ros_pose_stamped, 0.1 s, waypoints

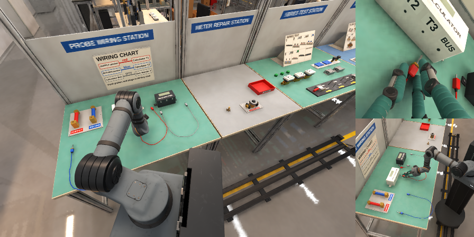R 348 -562 23, 41 -70 -59, 29 -51 81, 23. Base. Camera -49 92 860, 10 -64 -76, -99 -15 0
pose: {position: {x: 0.3479, y: -0.5620, z: 0.0228}, orientation: {x: 0.862, y: 0.230, z: 0.120, w: 0.436}}
gripper: {position: 0.0229}
base: {forward: 0.0000, left: 0.0000, turn_left: 0.000}

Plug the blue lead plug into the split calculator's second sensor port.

pose: {position: {x: 0.3447, y: -0.5479, z: 0.0491}, orientation: {x: 0.862, y: 0.231, z: 0.120, w: 0.435}}
gripper: {position: 0.0339}
base: {forward: 0.0005, left: 0.0002, turn_left: -0.001}
